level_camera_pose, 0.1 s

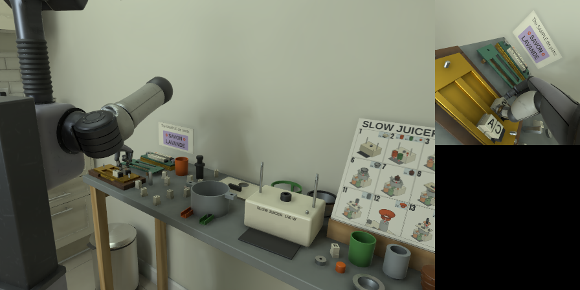R -372 440 1171, -1 100 -2, 62 2 78, 6, tips 13 26 104, 13 52 105, 6 37 53, -8 35 47. Base. Camera 1331, 1 28 96, 100 -2 0
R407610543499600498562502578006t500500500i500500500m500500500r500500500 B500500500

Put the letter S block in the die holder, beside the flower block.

R407611542501600500562499578000t501513496i502488496r500500501
